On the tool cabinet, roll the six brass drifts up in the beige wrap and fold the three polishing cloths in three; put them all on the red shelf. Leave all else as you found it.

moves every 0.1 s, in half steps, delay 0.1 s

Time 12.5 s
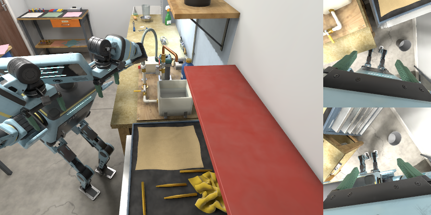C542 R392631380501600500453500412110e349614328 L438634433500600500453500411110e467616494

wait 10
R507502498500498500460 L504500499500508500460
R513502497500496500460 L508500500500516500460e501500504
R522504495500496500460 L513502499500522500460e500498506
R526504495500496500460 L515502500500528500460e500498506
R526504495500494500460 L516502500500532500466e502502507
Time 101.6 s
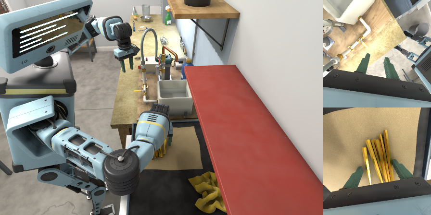C542 R499684390500600500400500493084e474619317 L453636482500600500424500435041e398593535

hold
hold
hold
hold
hold
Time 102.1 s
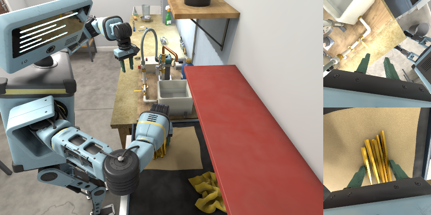C542 R499684390500600500400500493070e474619317 L453636482500600500424500435041e398593535

R500500500500500500484
hold
hold
hold
hold
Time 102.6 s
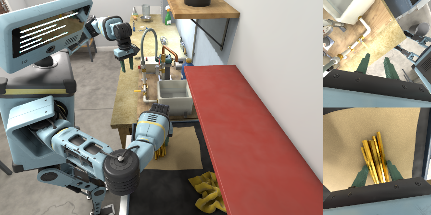C542 R499684390500600500400500493054e474619317 L453636482500600500424500435041e398593535

hold
hold
hold
hold
hold
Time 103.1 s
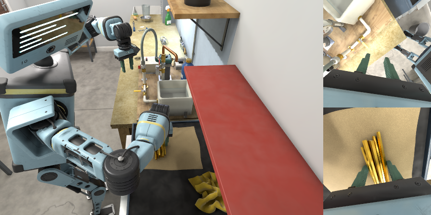C542 R499684390500600500400500493054e474619317 L453636482500600500424500435041e398593535

hold
hold
hold
hold
hold
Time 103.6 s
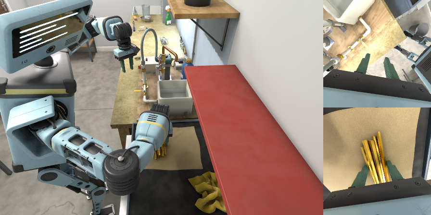C542 R499684390500600500400500493054e474619317 L453636482500600500424500435041e398593535

hold
hold
hold
hold
hold
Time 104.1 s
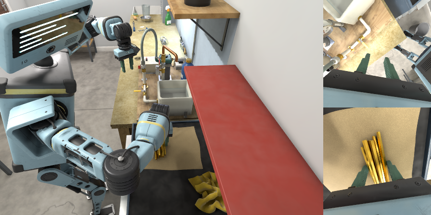C542 R499684390500600500400500493054e474619317 L453636482500600500424500435041e398593535

hold
hold
hold
hold
hold
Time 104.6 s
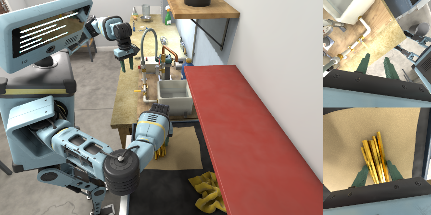C542 R499684390500600500400500493054e474619317 L453636482500600500424500435041e398593535

hold
hold
hold
hold
hold
hold
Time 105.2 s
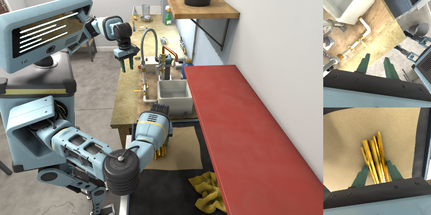C542 R499684390500600500400500493054e474619317 L453636482500600500424500435041e398593535

hold
hold
hold
hold
hold
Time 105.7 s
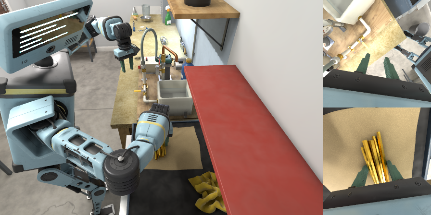C542 R499684390500600500400500493054e474619317 L453636482500600500424500435041e398593535

hold
hold
hold
hold
hold
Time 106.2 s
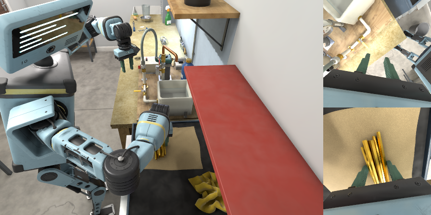C542 R499684390500600500400500493054e474619317 L453636482500600500424500435041e398593535

hold
hold
hold
hold
hold
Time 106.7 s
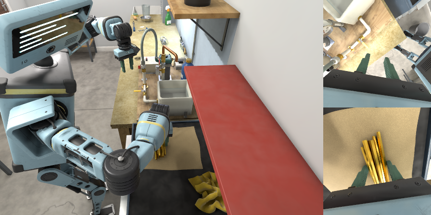C542 R499684390500600500400500493054e474619317 L453636482500600500424500435041e398593535

hold
hold
hold
hold
hold
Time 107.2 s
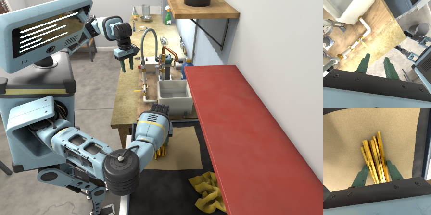C542 R499684390500600500400500493054e474619317 L453636482500600500424500435041e398593535

hold
hold
hold
hold
hold
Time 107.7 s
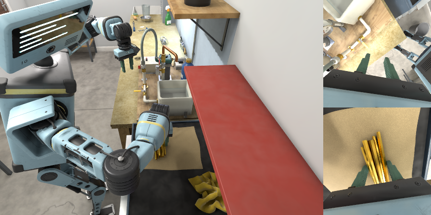C542 R499684390500600500400500493054e474619317 L453636482500600500424500435041e398593535

hold
hold
hold
hold
hold
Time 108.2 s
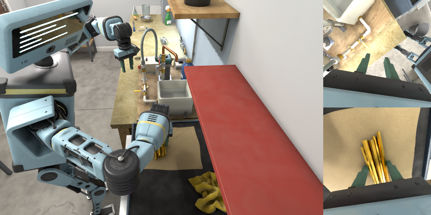C542 R499684390500600500400500493054e474619317 L453636482500600500424500435041e398593535

hold
hold
R500500500500500500491
hold
hold
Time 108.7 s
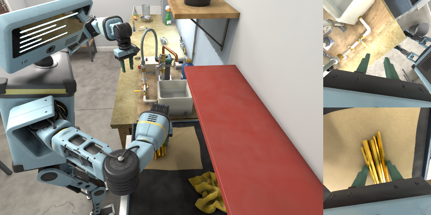C542 R499684390500600500400500493046e474619317 L453636482500600500424500435041e398593535

hold
hold
hold
hold
hold
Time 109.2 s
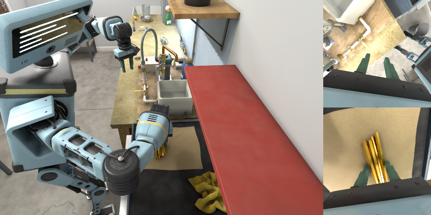C542 R499684390500600500400500493045e474619317 L453636482500600500424500435041e398593535

hold
hold
hold
hold
hold
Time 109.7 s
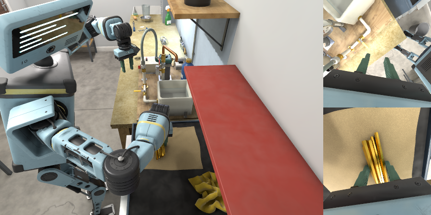C542 R499684390500600500400500493045e474619317 L453636482500600500424500435041e398593535

hold
hold
hold
R500500500500500500517
hold
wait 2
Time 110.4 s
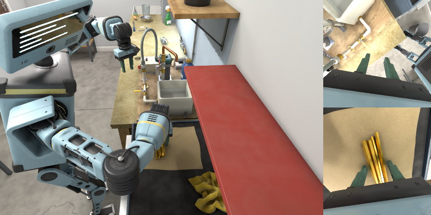C542 R499684390500600500400500493062e474619317 L453636482500600500424500435041e398593535

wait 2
R500490500
R500480500
R500470500
R498464499
R495462497
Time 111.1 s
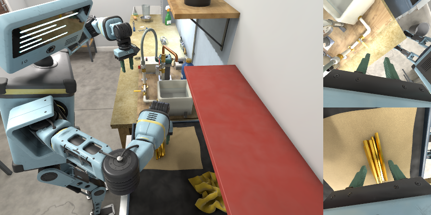C542 R499679389500600500400500493062e473617316 L453636482500600500424500435041e398593535

R491466496
R491474496
R493484496
hold
R498498499
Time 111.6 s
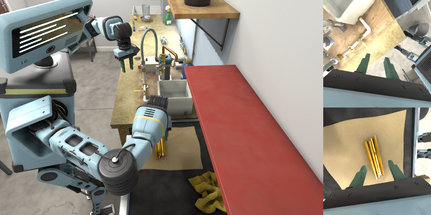C542 R497672388500600500400500493062e472616315 L453636482500600500424500435041e398593535

hold
R500500500
B500500499
B500500490
B500500473
B500500455
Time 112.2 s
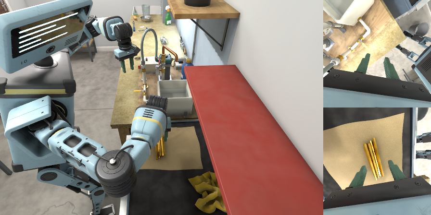C542 R496672384500600500400500497062e469616311 L455636479500600500422500437041e402593533

B500500444
B500500440
B500500444
B500500455
B500500471
